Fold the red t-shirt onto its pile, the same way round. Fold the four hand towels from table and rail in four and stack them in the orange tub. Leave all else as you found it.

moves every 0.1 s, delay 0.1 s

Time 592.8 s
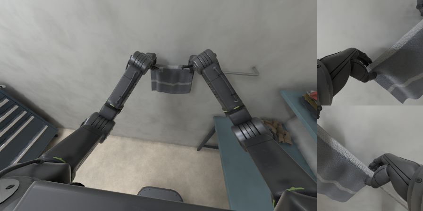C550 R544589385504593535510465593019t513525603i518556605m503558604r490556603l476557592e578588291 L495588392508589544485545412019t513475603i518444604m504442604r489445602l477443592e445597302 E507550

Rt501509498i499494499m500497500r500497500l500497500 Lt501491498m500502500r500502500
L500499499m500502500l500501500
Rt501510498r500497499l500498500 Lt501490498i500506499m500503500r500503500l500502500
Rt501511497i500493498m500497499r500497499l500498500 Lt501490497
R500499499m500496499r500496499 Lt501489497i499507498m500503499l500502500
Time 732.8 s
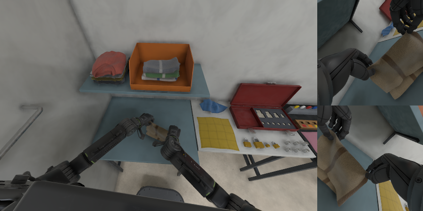C550 R521658328507595532521468592000t514538602i518551606m504550604r489545602l477546592e568626239 L489658344518595526443532424006t513466602i518448605m503448605r489452603l477452592e417618260 E507550

R503482507510488498500 L496482492508486494500
R503482506510489499500 L496482493508487495500
R502486504m500497499 L497486495506490497500
R501492502504496500500
hold
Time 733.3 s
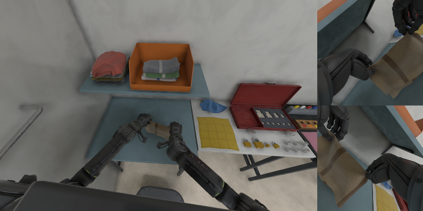C550 R521652331503591542509458590000t515538602i518551606m503549604r489544602l477546592e574625240 L487652343519591537458542420005t513466602i518448605m503448605r489452603l477452592e423623249 E507550

hold
hold
R500499499
hold
hold
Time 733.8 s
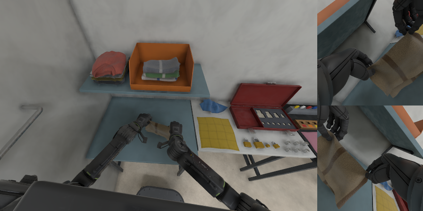C550 R522652331503590543508457590000t515538602i518551606m503549604r489544602l477546592e574625240 L487652342519591538458542420005t513466602i518448605m503448605r489452603l477452592e424623248 E507550

hold
hold
hold
R500492502503496500500e508497505 L499493497503497499500
R500485505506493499500e514495507 L498486495506493497500
R501480508508491499500 L498481493508490496500
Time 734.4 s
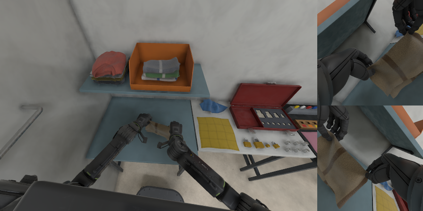C550 R521651332503590544507456590000t515538602i518551606m503549604r489544602l477546592e576624241 L487651342519590539460544420005t513466602i518448605m503448605r489452603l477452592e425624246 E507550

R502479509509490500500 L498479493509488496500
R502478511510489500500 L498478494509487497500
R501478511510489500500 L497478495509487497500e530506473
R501480510509491500500 L497481496508488497500e524504479
R501484508507493500500 L498485497507491498500e517502485
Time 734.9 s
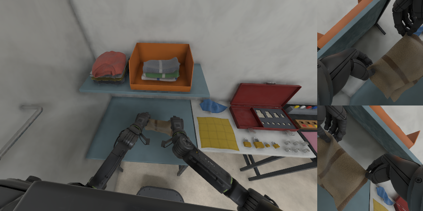C550 R521643336497584554495446584000t515538602i518551606m503549604r489544602l477546592e581622243 L486643341516584551473554420005t513466602i518448605m503448605r489452603l477452592e434626236 E507550

R500490504 L499490498504494499500e511501491
R500494502502497500500
hold
hold
hold
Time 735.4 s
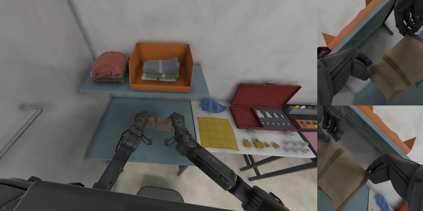C550 R522639339493581558490441580000t515538602i518551606m503549604r489544602l477546592e584620245 L486639341513581557481558421005t513466602i518448605m503448605r489452603l477452592e438627233 E507550

hold
hold
hold
hold
hold
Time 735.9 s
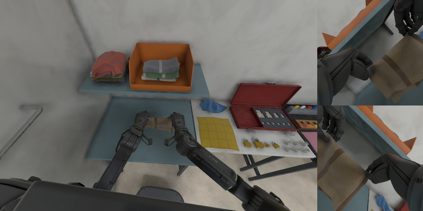C550 R522639339493581558490441580000t515538602i518551606m503549604r489544602l477546592e584620245 L486639341513581557481558421005t513466602i518448605m503448605r489452603l477452592e438627233 E507550

L500498499
R500494499e500495500 L499493499e500494499
R500485499e500486500 L499485499e500486499
R500476499e500478501 L500476499e500478500
R500471498e500473501 L500471498e500474500
R500471498e500472500 L500471498e500472500
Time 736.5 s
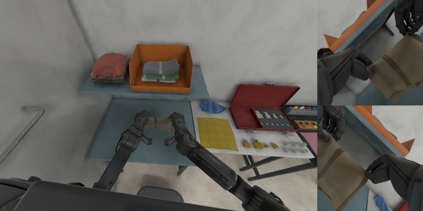C550 R522638339493581558490441580000t515538602i518551606m503549604r489544602l477546592e585619245 L486639341513581557481558421005t513466602i518448605m503448605r489452603l477452592e438626233 E507550

R500477499e499476500 L500477499e500475499
Re499485500
hold
hold
hold
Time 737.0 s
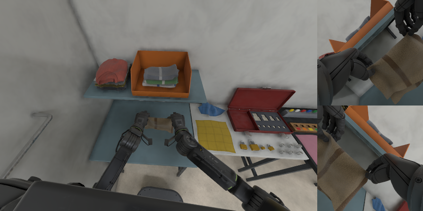C550 R522639339493581558490441580000t515538602i518551606m503549604r489544602l477546592e584620245 L486639341513581557481558421005t513466602i518448605m503448605r489452603l477452592e438627233 E507550

hold
L500499498501500499500
hold
hold
hold
R499492498501500500500 L499492499e494499505
